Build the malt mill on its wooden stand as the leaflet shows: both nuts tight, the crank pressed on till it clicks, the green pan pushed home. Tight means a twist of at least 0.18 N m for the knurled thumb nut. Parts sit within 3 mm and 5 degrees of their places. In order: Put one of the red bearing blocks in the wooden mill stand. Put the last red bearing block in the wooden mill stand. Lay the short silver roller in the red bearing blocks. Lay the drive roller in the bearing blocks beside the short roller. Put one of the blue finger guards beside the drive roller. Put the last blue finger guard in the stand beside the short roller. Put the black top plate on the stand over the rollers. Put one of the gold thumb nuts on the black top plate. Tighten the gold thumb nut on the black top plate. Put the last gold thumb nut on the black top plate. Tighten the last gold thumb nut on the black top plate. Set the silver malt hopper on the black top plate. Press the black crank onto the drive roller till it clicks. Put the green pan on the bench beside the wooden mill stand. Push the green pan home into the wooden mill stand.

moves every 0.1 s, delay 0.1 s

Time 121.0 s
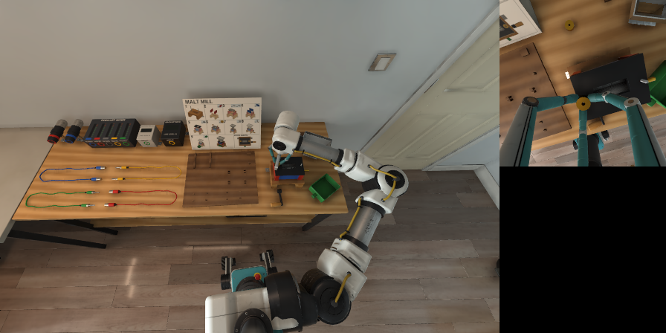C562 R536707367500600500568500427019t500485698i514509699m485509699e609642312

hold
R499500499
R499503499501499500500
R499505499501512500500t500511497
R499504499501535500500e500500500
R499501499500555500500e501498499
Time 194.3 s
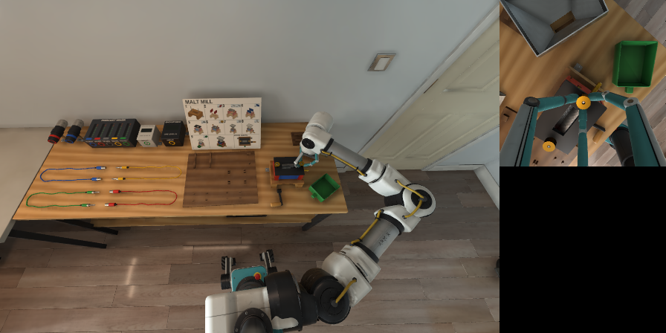C562 R567709368500600500490500400019t500485699i515508700m486508699e625645297

R499498498500574500500t500515495i480489492m516491494e501495498
R499498498500574500500t500517494i478488491m517490493
R499498497500573500500
R498498497500573500500
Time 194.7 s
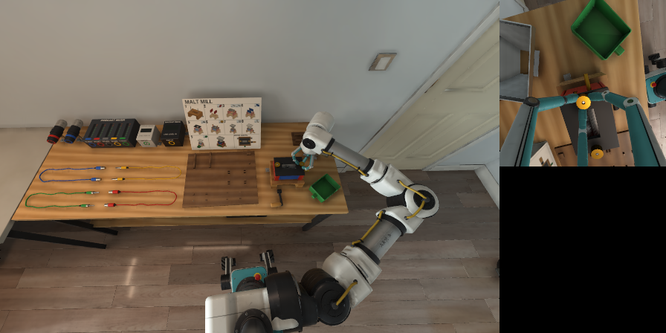C562 R567708367500600500417500444019t500485699i515508700m486507699e625643296

R498498498500574500500m518491493e500499500
R498498498500574500500
R497498498500574500500e500495499
R497498498500573500500
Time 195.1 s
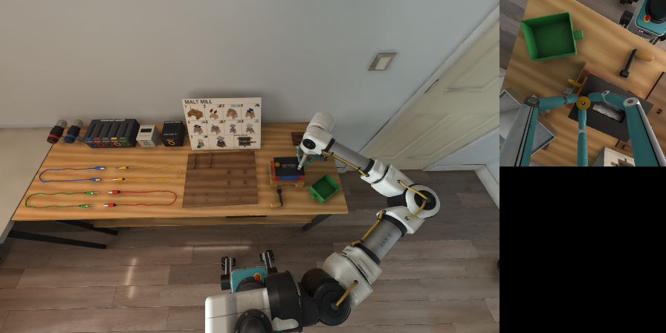C562 R567708367500600500404500527019t500485699i515509700m486507699e625642295

R497498498500573500500
R497498499500574500500e500499500
R497498499501574500500i480487492m519492493
R497498499501574500500e500495499
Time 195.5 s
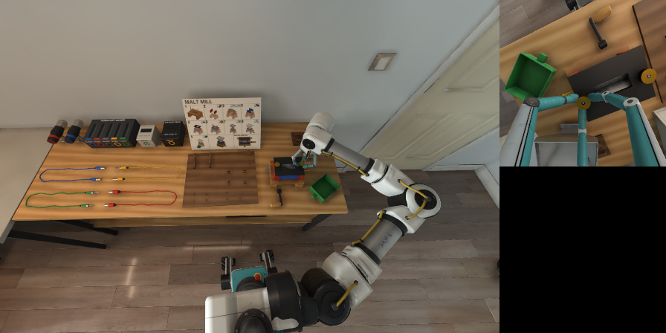C562 R567708367500600500458500591019t500485699i514509700m486507699e624641296

R497498499501573500500
R497498500500573500500
R497498500500574500500
R498498500501574500500e500496500
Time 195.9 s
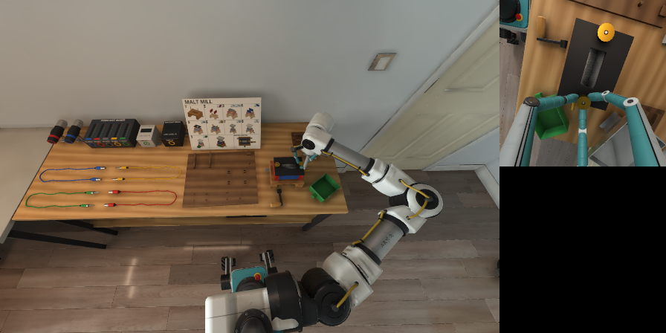C562 R566709367500600500542500591019t500485699i515508700m486508699e624640296

R498498500501574500500
R498498500501573500500
R498498500501574500500
R499498500501570500500e499496500
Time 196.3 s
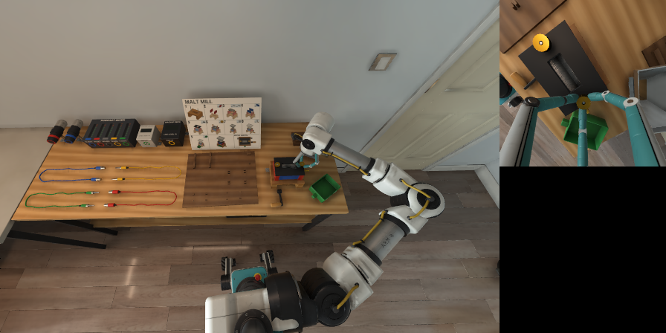C562 R567708367500600500597500526019t500486699i515508700m487508699e624639295

R499498500500550500500
hold
R499498500500509500500
Rt500511497i485490494m513494495
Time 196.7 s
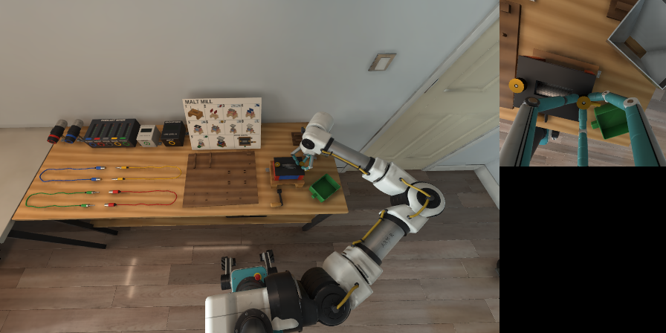C562 R567709367500600499596500473019t500486699i515509700m487508699e624638296

Rt500512496i483489493m515493494
Rt500514496i481488492m517491493
Rt500507498i490494497m509495497
Rt500501500i500500501m501500500
Rt500499500i501500500m499501500
Rt500498500i501501500m499501500
Rt500498499i502501499m499501499
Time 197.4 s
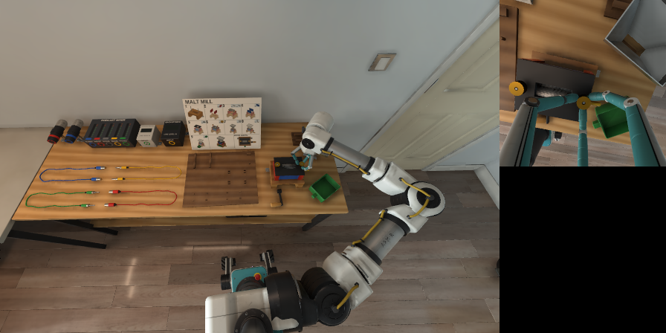C562 R567708367500600500596500472024t500483700i516510700m484510700e624638296

Rt500498500i503501500m498501500
Rt500493500i505503500m494503500
hold
Ri502501499m497502500
hold
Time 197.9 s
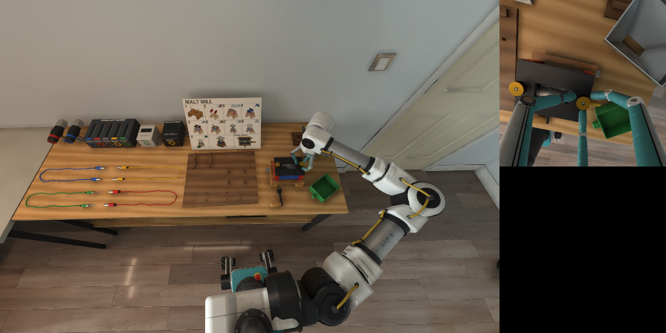C562 R567708367500600500596500472036t500476699i521512700m479512700e624638296

R499499498500487500500
R499499498500464500500
R500499498500443500500
R500499499500432500500e502503500
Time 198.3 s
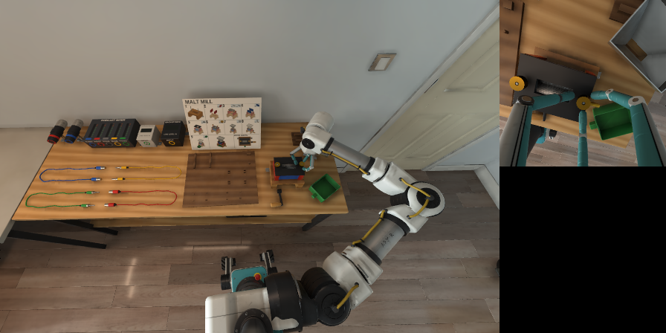C562 R567709367500600500600500495036t500476699i521512699m479513699e624639296

R499499499500428500500
R499499499500427500500
R499498499500427500500
R499499499500427500500e501504500
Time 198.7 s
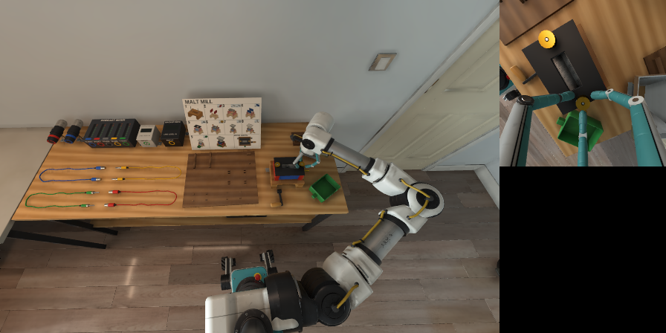C562 R567708367500600500570500571036t500476699i521512699m479513699e625640296

R499499499500426500500
R499499499500426500500
R499498499500426500500e500504501
R499498499500427500500
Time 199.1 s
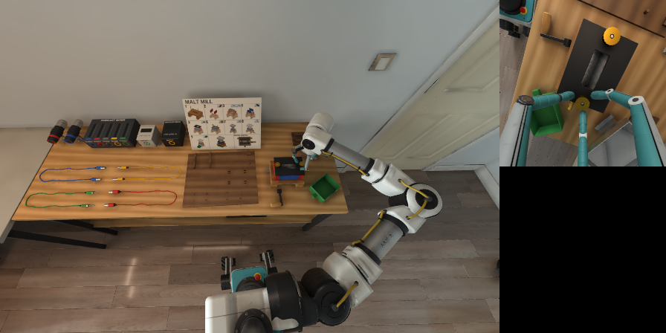C562 R567709367500600500490500600036t500476699i521512699m479513699e625641296

R499498498500427500500
R499499498500426500500e501504500
R500499499500426500500
R499498499500426500500e500501500
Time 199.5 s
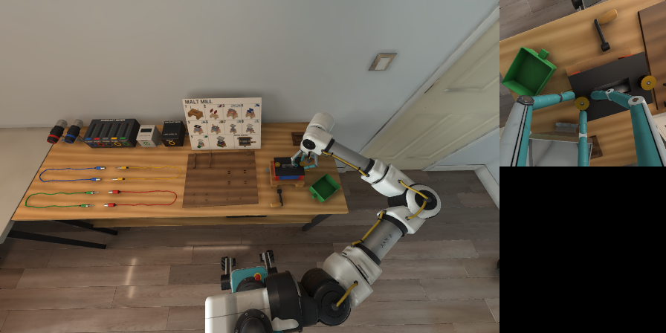C562 R567708367500600500418500557036t500476699i521512699m479513699e625642296

R499498499500427500500
R499498499500427500500
R499499499500427500500e500505501
R499500499500426500500
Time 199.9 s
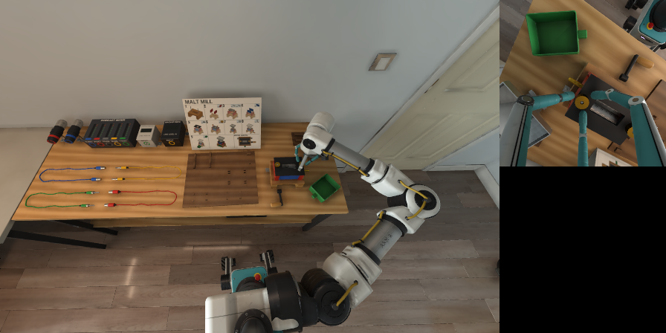C562 R567708367500600500403500474036t500476699i521512699m479513699e625643296

R499498499500426500500e500501500
R499499498500426500500
R499498499501427500500
R499499499501427500500
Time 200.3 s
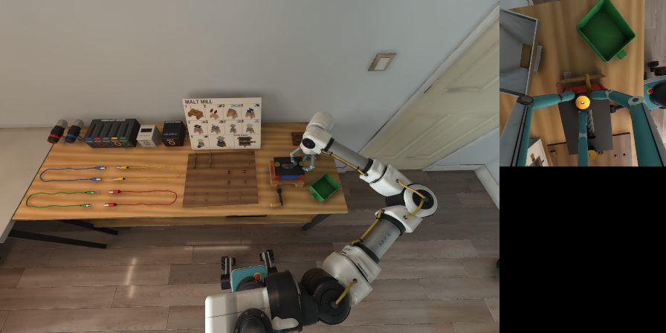C562 R566709368500600499458499409036t500476699i521512699m479513699e625645297

R499499499500426500500e501504500
R499499499500426500500
R499498499500439500500t500505500i496498500m504497500
R499498499500463500500
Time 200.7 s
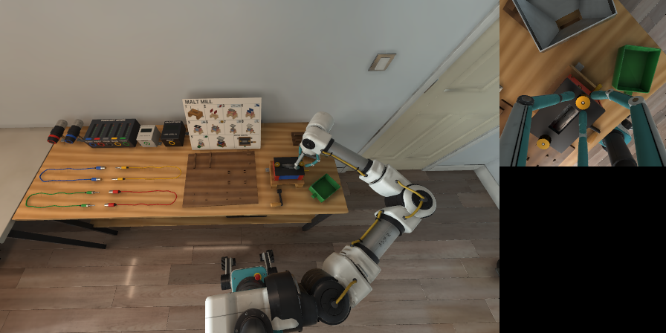C562 R567708367500600499542499409036t500476699i521512699m479513699e625645297

Rt500505500m504497500
Rt500505500i496498500m504498500
Rt500505500i496498500m504498500
Rt500505500m504498500
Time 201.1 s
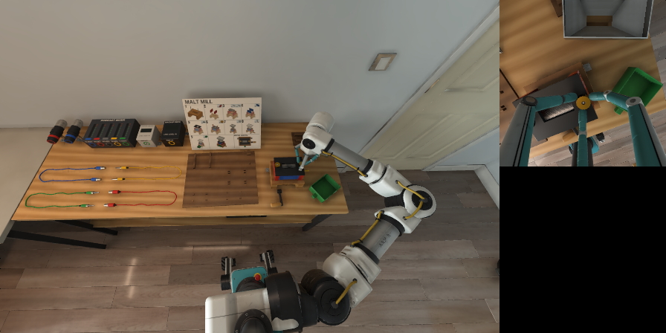C562 R567708367500600499561499421024t500483699i516510699m484509699e625645297

Rt500502499i497498499m503498499
Rt500508497i490494496m510494496
Rt500513495i483490493m517490493
Rt500515494i481489492m519489492
R499498498501512500500t500514495m519490493e501497498
R499498498501536500500i482488493m519491493
R500498498500557500500m518491493
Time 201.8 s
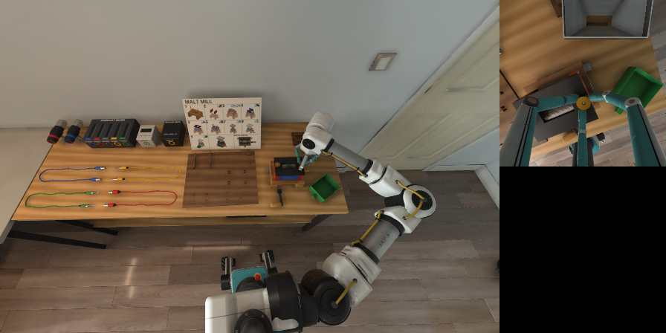C562 R566709367500600500554500416019t500486698i515509699m486508699e625645296

R500498499500568500500i480490492e500499500
R500498499500572500500
R500498498500573500500e500495499
R499498498500574500500
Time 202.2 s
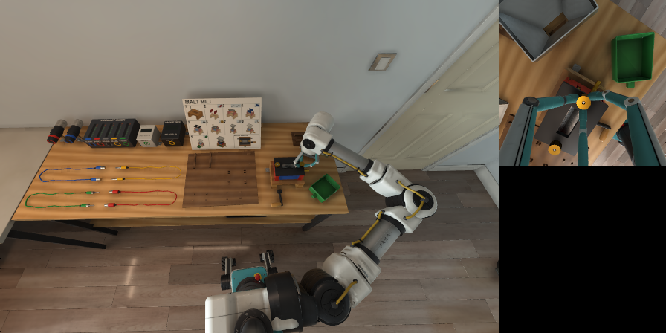C562 R567708367500600500479500402019t500485699i516508699m487508699e625644296

R499498498500574500500
R499498498500574500500
R499498497500574500500i480492492m516490493e500499500
R498498497500574500500
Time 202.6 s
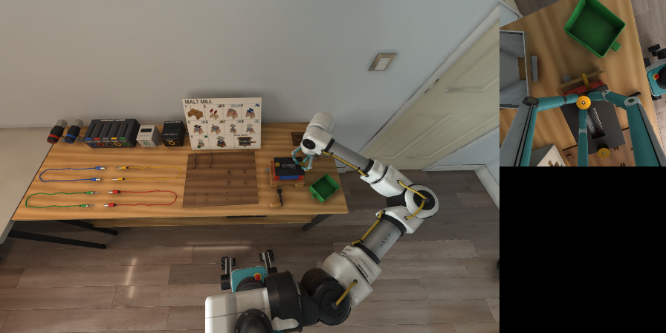C562 R567709367500600500412500453019t500485699i516508699m487508699e625643296

R498498497500573500500e499495500
R498498498500573500500
R497497498500573500500
R497498498500574500500e499499501
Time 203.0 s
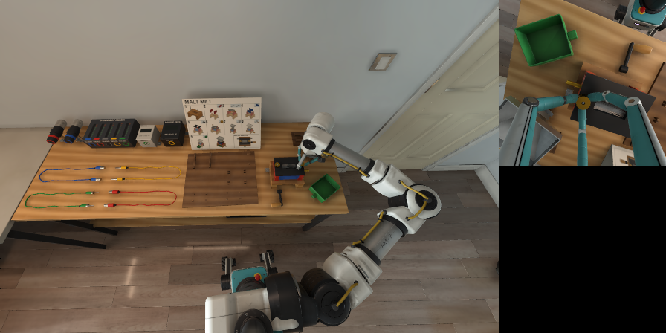C562 R567709367500600500407500537019t500485699i515509699m486507699e625642296

R497497499500574500500
R497497499500574500500e500495499
R497497499501573500500
R497497499501573500500i482490493m518492493
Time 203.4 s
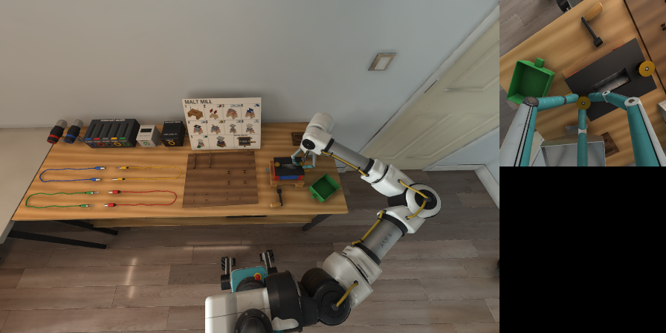C562 R567709367500600500469500595019t500485699i515509699m486507699e624641296

R497498499501573500500
R497497500501574500500e500497500
R497497500501574500500
R498497500501574500500
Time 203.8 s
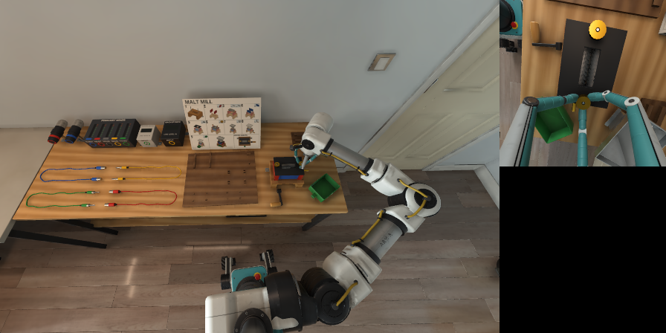C562 R566709367501600500552500585019t500485699i515508699m486508699e624640296

R498497500501574501500e499496500
R498497500501574501500
R498497500501574500500
R499497500500560500500
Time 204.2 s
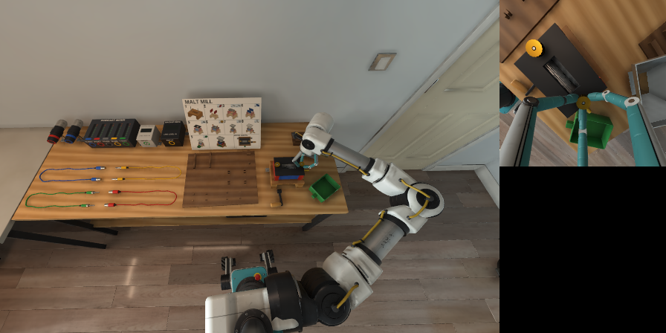C562 R566709367500600500599500514019t500485699i515508699m486508699e624639296

R499497500500537500500
hold
hold
hold
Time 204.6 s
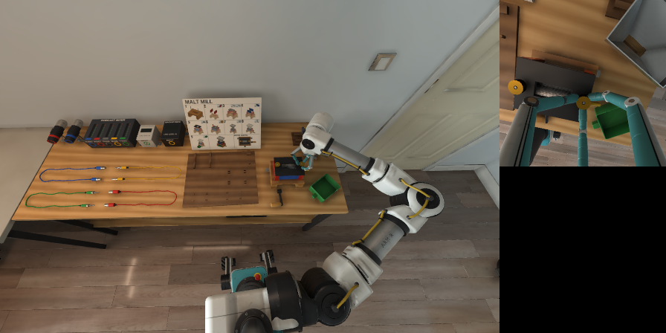C562 R566709367500600500596500472019t500485699i515508699m486508699e624639296

hold
Rt500510497i485493495m513492495
Rt500503499i495498499m505497499
Rt500499500i501500500m499500500
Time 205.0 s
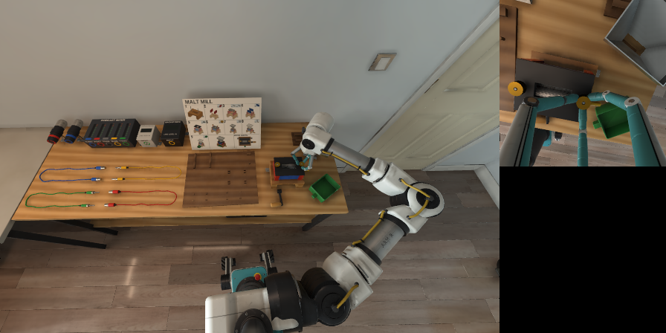C562 R567709367500600500596500471020t500485699i515509699m486508699e624639296

Rt500499500i501501500m499501500
Rt500498500i502501500m499501500
Rt500498500i502501500m499501500
Rt500494500i504502500m496503499
Rm495503499
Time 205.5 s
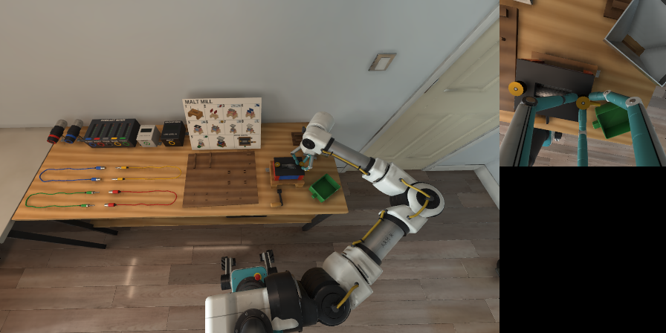C562 R567708367500600500596500472026t500482699i518510699m483510700e624639296

Rt500495500m496502500
Ri501501500
R499499499500497500500
R499499499500476500500e500499501
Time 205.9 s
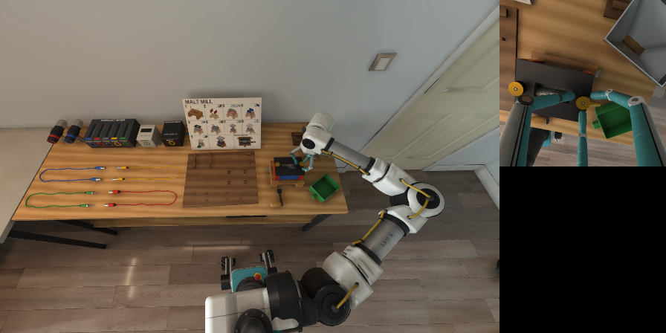C562 R567708367500600500596500472036t500476699i521512699m479512699e624639296

R499500499500453500500
R499499498500436500500
R499499498500429500500e500504501
R499499499500427500500
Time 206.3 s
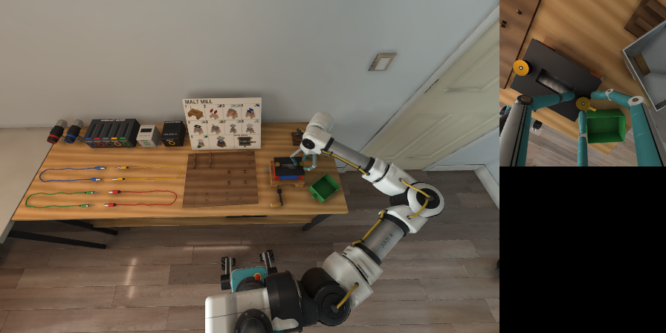C562 R567709367500600500597500525036t500476699i521512699m479512699e624639296

R499499499500427500500
R499499499500427500500e501504500
R499499499500426500500
R499498499500426500500
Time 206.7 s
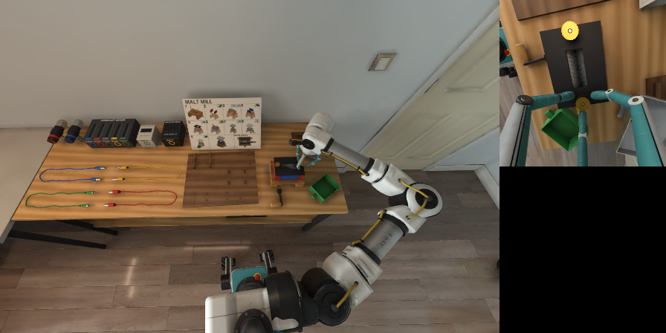C562 R567709367500600500544500590036t500476699i521512699m479512699e625640296

R499498499500426500500e501504500
R500498499500427500500
R500499498500427500500e501501499
R499499498500426500500
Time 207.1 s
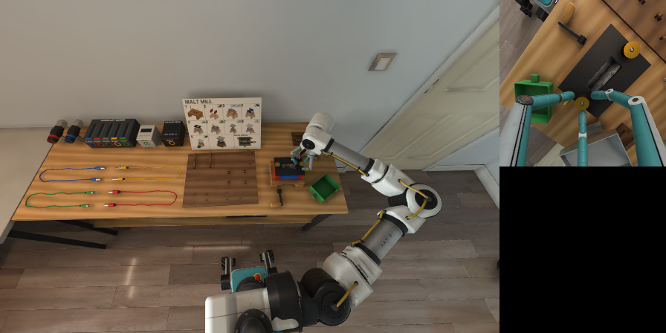C562 R567708367500600500459500591036t500476699i521512699m479512699e625641296

R499499499500426500500
R499499499500426500500
R499498499500427500500e500504501
R499498499500427500500
